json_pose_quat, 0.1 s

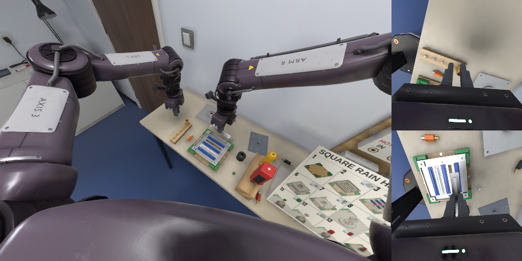R 496 -43 153, -1 -1 -100, 84 -54 0, 5. L 593 191 121, 0 0 -100, 99 -17 0, 14. Base. Camera 130 13 635, 57 9 -81, 16 -99 0
{"right": {"position": [0.496, -0.043, 0.153], "rotation": [0.002, 0.877, 0.481, -0.004], "gripper": 0.005}, "left": {"position": [0.593, 0.191, 0.121], "rotation": [0.002, 0.764, 0.645, -0.002], "gripper": 0.014}, "base": [0.000, 0.000, 0.000]}

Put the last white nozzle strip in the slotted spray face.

{"right": {"position": [0.492, -0.035, 0.113], "rotation": [0.001, 0.872, 0.489, 0.001], "gripper": 0.000}, "left": {"position": [0.593, 0.190, 0.121], "rotation": [0.001, 0.764, 0.645, -0.002]}}
